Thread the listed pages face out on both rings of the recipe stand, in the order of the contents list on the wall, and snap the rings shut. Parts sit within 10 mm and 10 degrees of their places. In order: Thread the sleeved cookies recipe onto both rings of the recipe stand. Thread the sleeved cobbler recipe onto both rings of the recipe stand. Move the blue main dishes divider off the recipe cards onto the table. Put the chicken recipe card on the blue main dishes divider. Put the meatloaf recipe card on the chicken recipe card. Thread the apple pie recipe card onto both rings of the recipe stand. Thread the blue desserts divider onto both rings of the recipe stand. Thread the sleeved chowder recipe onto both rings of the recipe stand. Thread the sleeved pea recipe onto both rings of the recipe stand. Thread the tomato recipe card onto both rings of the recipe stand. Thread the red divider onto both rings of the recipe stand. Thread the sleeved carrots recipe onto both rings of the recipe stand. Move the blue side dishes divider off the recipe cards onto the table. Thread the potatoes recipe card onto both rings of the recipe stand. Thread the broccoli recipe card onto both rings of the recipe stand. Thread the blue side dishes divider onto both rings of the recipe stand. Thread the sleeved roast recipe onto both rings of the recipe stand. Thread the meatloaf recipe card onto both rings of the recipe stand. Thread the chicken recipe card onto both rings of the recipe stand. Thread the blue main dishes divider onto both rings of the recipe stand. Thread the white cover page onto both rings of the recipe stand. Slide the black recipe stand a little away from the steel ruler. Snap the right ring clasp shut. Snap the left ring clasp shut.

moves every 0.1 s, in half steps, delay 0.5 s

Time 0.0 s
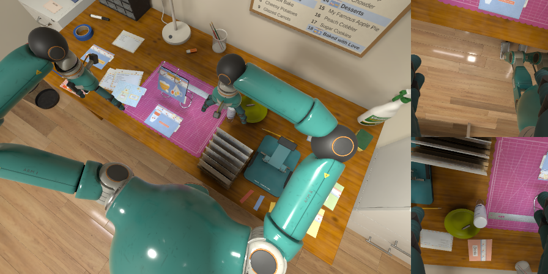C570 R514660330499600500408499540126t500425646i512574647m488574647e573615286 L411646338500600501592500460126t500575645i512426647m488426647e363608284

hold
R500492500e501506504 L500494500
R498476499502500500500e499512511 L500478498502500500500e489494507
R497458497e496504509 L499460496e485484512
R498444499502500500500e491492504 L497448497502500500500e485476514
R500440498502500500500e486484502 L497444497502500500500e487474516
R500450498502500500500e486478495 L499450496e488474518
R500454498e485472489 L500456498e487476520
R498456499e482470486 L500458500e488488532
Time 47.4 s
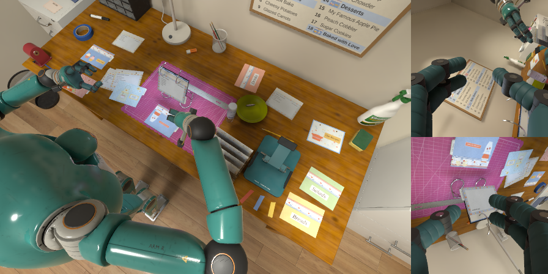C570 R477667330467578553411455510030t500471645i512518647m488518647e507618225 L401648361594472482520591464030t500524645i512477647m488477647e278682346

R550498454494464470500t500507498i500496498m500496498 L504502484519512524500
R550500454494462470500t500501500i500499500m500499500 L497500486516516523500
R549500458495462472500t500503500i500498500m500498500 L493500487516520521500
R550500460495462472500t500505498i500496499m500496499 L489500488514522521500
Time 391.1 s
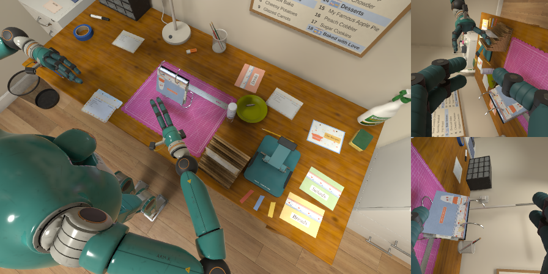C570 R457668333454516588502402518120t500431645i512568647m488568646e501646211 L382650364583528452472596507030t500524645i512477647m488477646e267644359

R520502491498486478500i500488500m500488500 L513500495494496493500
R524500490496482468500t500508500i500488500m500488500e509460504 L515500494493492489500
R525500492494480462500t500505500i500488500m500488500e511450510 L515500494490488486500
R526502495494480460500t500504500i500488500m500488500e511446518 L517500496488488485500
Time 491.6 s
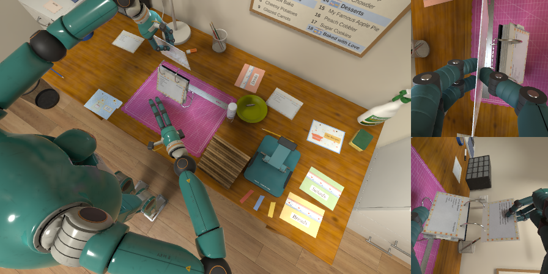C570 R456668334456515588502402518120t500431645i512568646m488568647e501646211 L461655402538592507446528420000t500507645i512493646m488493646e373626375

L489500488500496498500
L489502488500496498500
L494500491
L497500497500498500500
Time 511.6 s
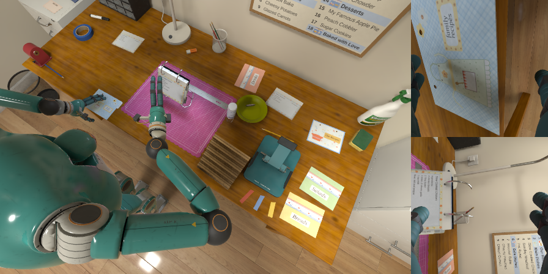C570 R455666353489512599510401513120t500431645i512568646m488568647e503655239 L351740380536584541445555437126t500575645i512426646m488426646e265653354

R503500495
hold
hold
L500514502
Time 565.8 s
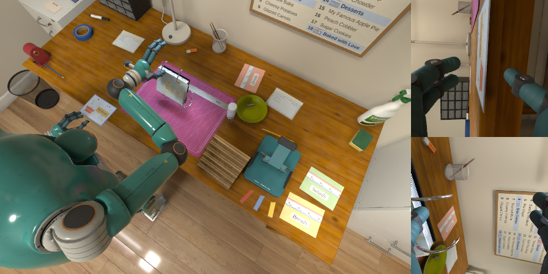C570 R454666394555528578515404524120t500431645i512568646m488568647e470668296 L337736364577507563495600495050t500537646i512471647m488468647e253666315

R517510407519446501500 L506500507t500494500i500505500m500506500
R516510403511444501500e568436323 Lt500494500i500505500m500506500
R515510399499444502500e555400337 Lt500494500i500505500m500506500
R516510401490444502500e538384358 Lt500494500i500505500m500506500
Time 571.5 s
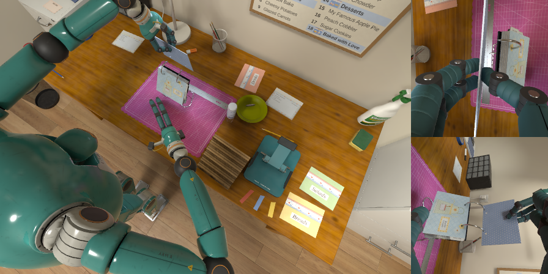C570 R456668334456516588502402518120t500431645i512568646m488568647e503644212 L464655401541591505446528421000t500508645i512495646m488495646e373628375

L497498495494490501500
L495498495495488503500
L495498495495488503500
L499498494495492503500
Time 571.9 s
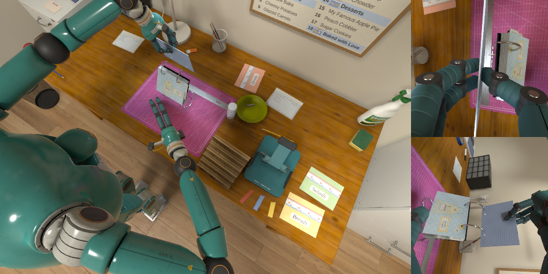C570 R456668334456516588502402518120t500431645i512568646m488568647e503644212 L464656401541591504446528420000t500508645i512495646m488495646e374628374

L500500498
hold
hold
L481500484
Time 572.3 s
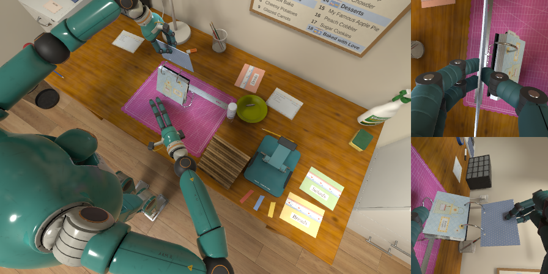C570 R456668334456516588502402518120t500431645i512568646m488568647e503644212 L463656400539592504452524415000t500508645i512495646m488495646e375628374

L465502468
L461508469499502496500
L472510478497506495500
L487508489t500489494i500510495
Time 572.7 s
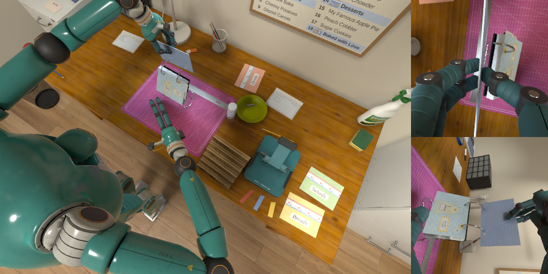C570 R456668334456516588502402518120t500431645i512568646m488568647e503644212 L463656399537593503454522414000t500508645i512495646m488495646e375627373

L497502495i500512494m500508496
Li500513494
Li500514494m500507496
hold
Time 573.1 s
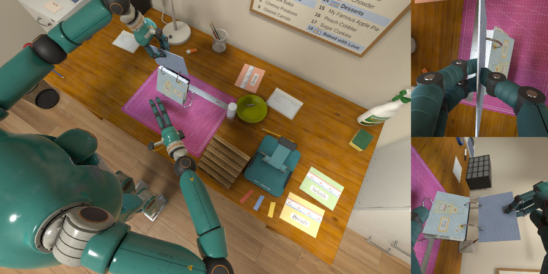C570 R456668334456516588502402518120t500431645i512568646m488568647e503644212 L457656394539592503454523414000t500504643i512497645m488499645e368632377

hold
hold
L518494520
L533488541
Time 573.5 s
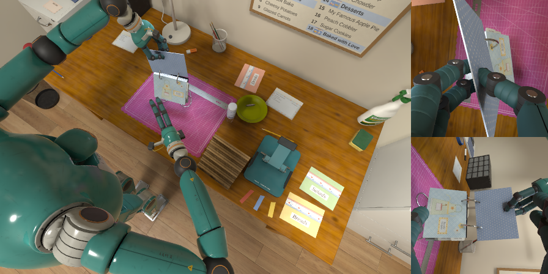C570 R456668334456515588502402518120t500431645i512568646m488568647e503644212 L456657393540592501453522415000t500504643i512492647m488501645e366634379

L546488550
L544492551
L527498532
hold
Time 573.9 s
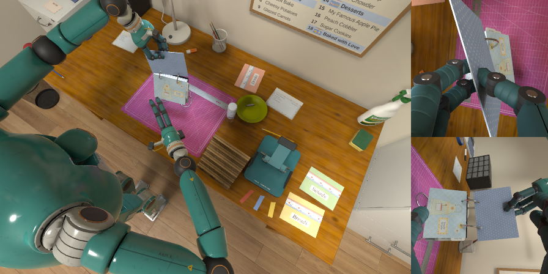C570 R456668334456516588502402518120t500431645i512568646m488568647e503644212 L456657393540592501452522415000t500504643i512492647m488501644e366634379

hold
L500502502
hold
hold
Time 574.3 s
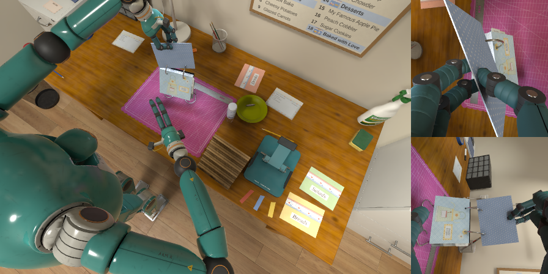C570 R456668334456516588502402518120t500431645i512568646m488568647e503644212 L465654403539592500452521415000t500504643i512491648m488502644e377625373

Li500500499m500494501
hold
Lm500494501
Lm500496501
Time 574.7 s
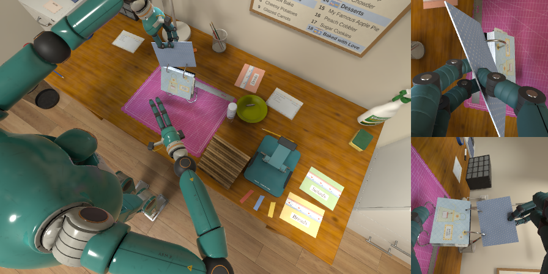C570 R456668334456516588502402518120t500431645i512568646m488568647e503644212 L465654403540592501452521415000t500504643i512491648m488502644e378624371

Lm500498500
Li500512496m500497499
Lm500497499
Lt500497499m500497499
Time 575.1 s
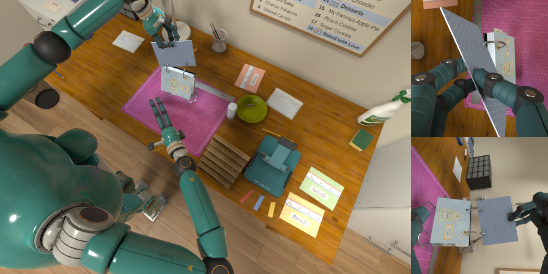C570 R456668334456516588502402518120t500431645i512568646m488568647e503644212 L465654403540592501452521415000t500499641i512483649m488497645e379624371

hold
Lm500501500
hold
hold
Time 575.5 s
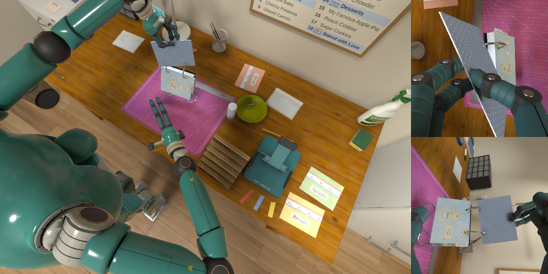C570 R456668334456516588502402518120t500431645i512568646m488568647e503644212 L465654403539592501452522415000t500497639i512481649m488494645e379623371

hold
hold
hold
hold
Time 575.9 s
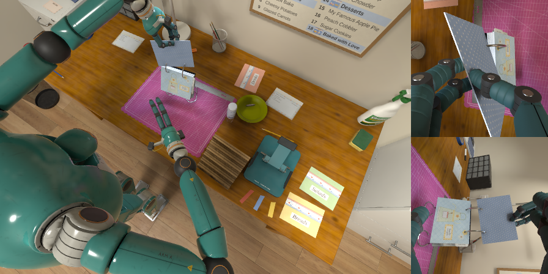C570 R456668334456516588502402518120t500431645i512568646m488568647e503644212 L465654403539592501452522415000t500497639i512482649m488492645e379623371

hold
hold
hold
hold
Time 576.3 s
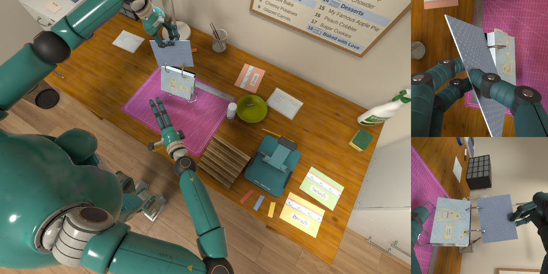C570 R456668334456516588502402518120t500431645i512568646m488568647e503644212 L465654403540592501452522415000t500497639i512482649m488493645e378623371

hold
hold
hold
hold
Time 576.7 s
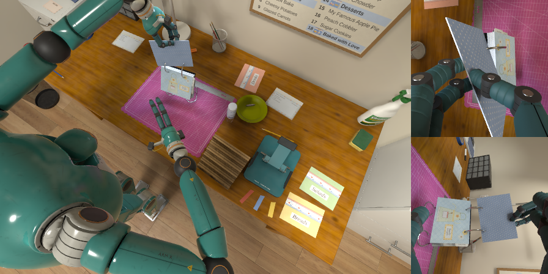C570 R456668334456516588502402518120t500431645i512568646m488568647e503644212 L465654403540592501452522415000t500497639i512482649m488493645e378623371

hold
hold
hold
hold
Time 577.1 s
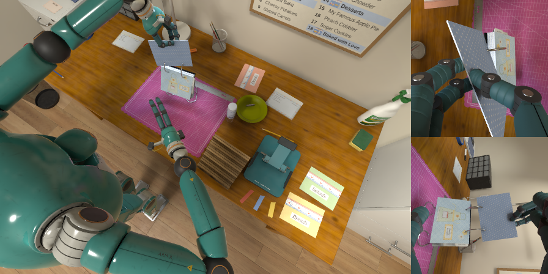C570 R456668334456516588502402518120t500431645i512568646m488568647e503644212 L465654403540592501452522415000t500497639i512482649m488493645e378623371

hold
L496510485511502495500
L490512468523506492500e444546537
L486512460527506491500e441544536
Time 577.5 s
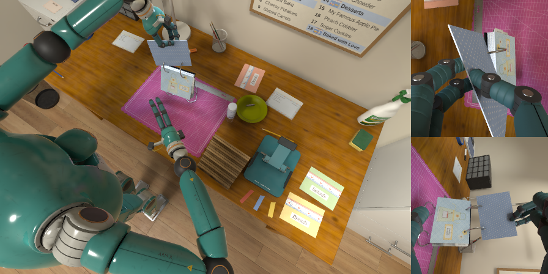C570 R456668334456516588502402518120t500431645i512568646m488568647e503644212 L465654403539592501452522415000t500497639i512482649m488493645e378623371

L484514455531510492500
L482522445537516492500
L480530437540520494500m500501500
L481536441540520496500m500502500
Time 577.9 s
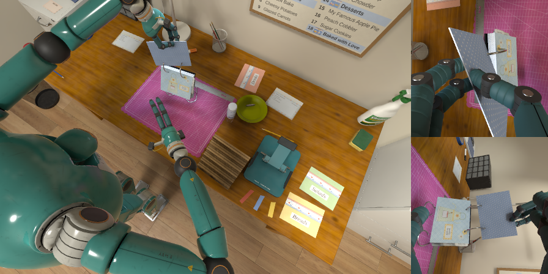C570 R456668334456515588502402518120t500431645i512568646m488568647e503644212 L465654401542591506452528417000t500497639i512482649m488493645e376625373

L485538448539518500500
L490542455536516503500m500502499
L493534467526512504500m500501499
L497518482513506503500
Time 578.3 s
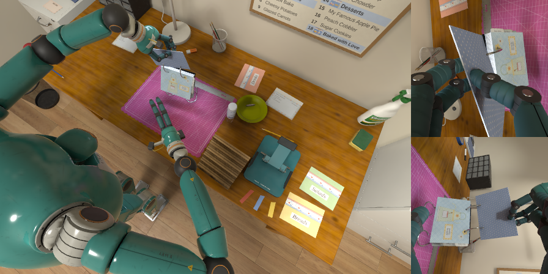C570 R456668334456515588502402518120t500431645i512568646m488568647e503644212 L462657392549584524447550432000t500497640i512482649m488493646e365634379

hold
hold
R500500500 L500500500500500500500
hold
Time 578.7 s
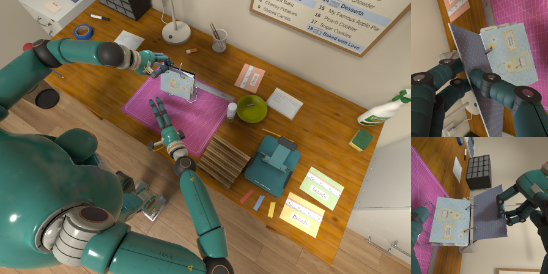C570 R456668334456515588502402518120t500431645i512568646m488568647e503644212 L459664381553574541440567456000t500497640i512483648m488494646e360640380

L500504500500500500500t500515505i500505498m500494501
L499514494505500497500t500525505i500496498m500486500
L495526487513500493500t500524505i500494499m500484501
L493536481522500490500i500493499
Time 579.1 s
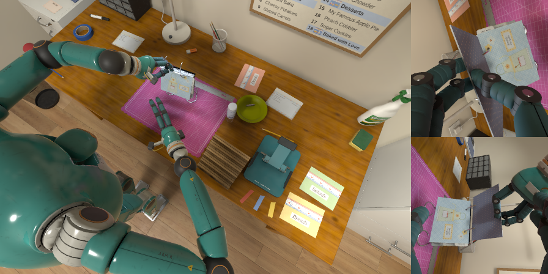C570 R456668334456515588502402518120t500431645i512568646m488568647e503644212 L459665380553573543439568459000t500497640i512483648m488494646e360641380

L494540477529500486500
L496544476533500485500
L496544478535498485500
L500546484535498485500
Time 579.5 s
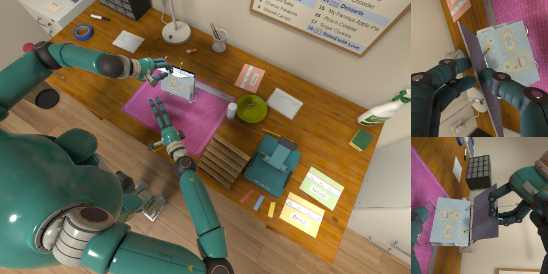C570 R456668334456516588502402518120t500431645i512568646m488568647e503644212 L459667379554570546440571462013t500514645i512483647m488486646e360642380

L503552489533500483500e504542483
L505560497532500481500e501544481
L504564501529498478500e500552475
L505566505518496473500e494558470
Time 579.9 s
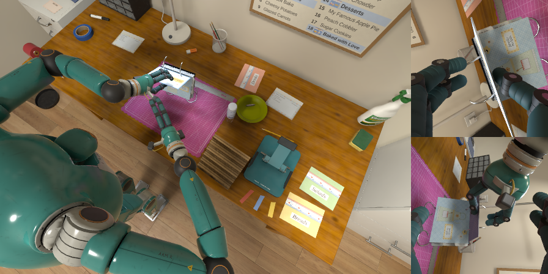C570 R456668334456516588502402518120t500431645i512568646m488568647e503644212 L458675375560553560448583479029t500524646i512477646m488478647e358650379

L506564509506496467500e492560469
L504560509499496463500e490558468
L503560505495498464500e491554465
L503558505495498466500e497548466
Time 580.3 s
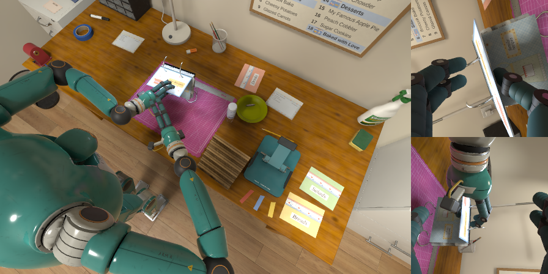C570 R456668334456516588502402518120t500431645i512568646m488568647e503644212 L458686373565528570460592500029t500524646i512477646m488477647e359659375

L501558504495498472500e501542465
L492554494496498485500e497534472
L481536482
L463518462
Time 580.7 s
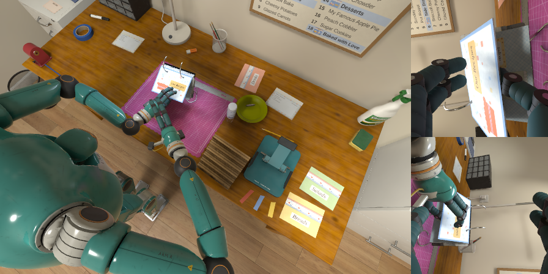C570 R456668334456516588502402518120t500431645i512568646m488568647e503644212 L459699375567509574484599503029t500524646i512477646m488477647e358672368

L454500450500500500500
L460492457e477510500
L474494470e488504501
L486496485
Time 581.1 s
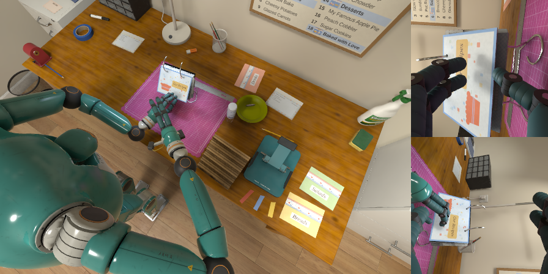C570 R456667334456515588502402518120t500431645i512568646m488568647e503644212 L459710374567500574500600500029t500524646i512477646m488477647e357681361

hold
hold
hold
L500504500494496493500t500508500i500492501m500492500
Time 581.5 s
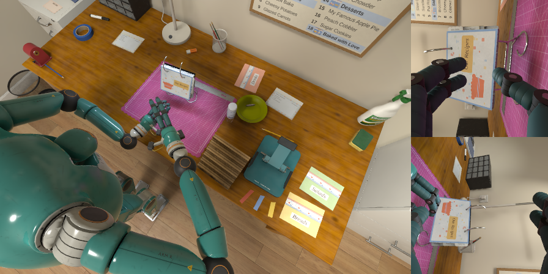C570 R456668334456515588502402518120t500431645i512568646m488568647e503644212 L450711365567500574500600500029t500524646i512477646m488477647e352685360

L500508498486492487500t500516500i500484501m500484500
L498512499475488482500t500523500i500477500m500477500
L496512499467484477500t500526499i500474499m500474499
L492514500461484475500t500521499i500479499m500478499e496520476
L486514503456486472500e488516485
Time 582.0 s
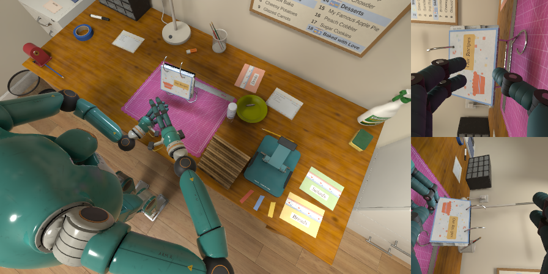C570 R456668334456516588502402518120t500431645i512568646m488568647e503644212 L449711364567500574500600500029t500524646i512477646m488477647e351685360

L481514507455492470500m500494500e468514496
L473516509455498470500e450512505
L468516512457502468500e437508512
L468516510458504465500e435506511
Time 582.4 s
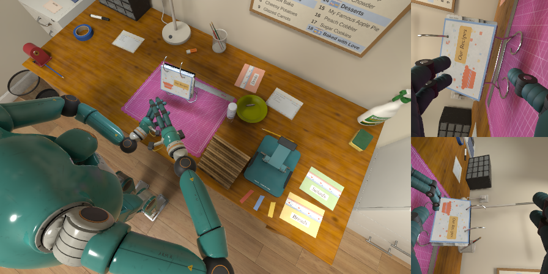C570 R456668334456516588502402518120t500431645i512568646m488568647e503644212 L448713364561505579513598484074t500546646i512455647m488455647e351690355

L473518507460496465500e447512495
L484516502462486466500e472520478
L497518495465476470500e502528458
L506518490470466473500e527534445
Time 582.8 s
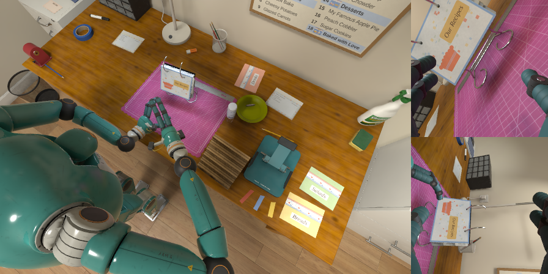C570 R456668334456516588502402518120t500431645i512568646m488568647e503644212 L444717365558519579534582455099t500559645i512443647m488442647e345693354

L514514488473460476500
L515514486475460475500e547534420
L514512488475462475500e538532408
L510512491476468477500e530528408
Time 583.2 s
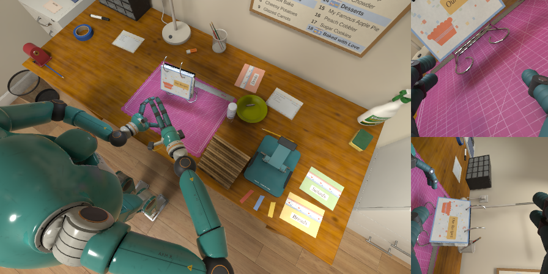C570 R456668334456516588502402518120t500431645i512568646m488568647e503644212 L439720367562527574554554435099t500559645i512443646m488442647e334695353

L505510495481478482500e517520431
L500506498486486487500e506510459
L500502500494494491500
hold
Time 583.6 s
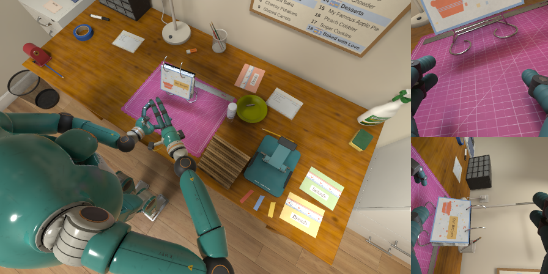C570 R456668334456516588502402518120t500431645i512568646m488568647e503644212 L441724365546533582578528445099t500559645i512443646m488442647e342702339

hold
hold
L500500500 B501500500
B510499500
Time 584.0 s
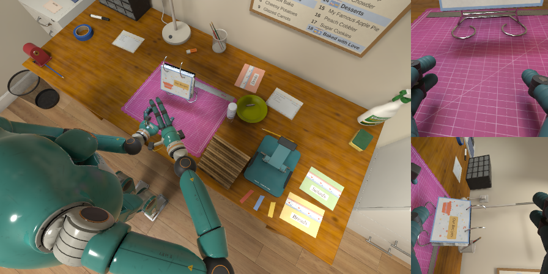C570 R456668334456516588502402518120t500431645i512568646m488568647e503644212 L441726363536540584590509457099t500559645i512443646m488442647e346707324

B524497500
B539496500
B546495501
B544495501
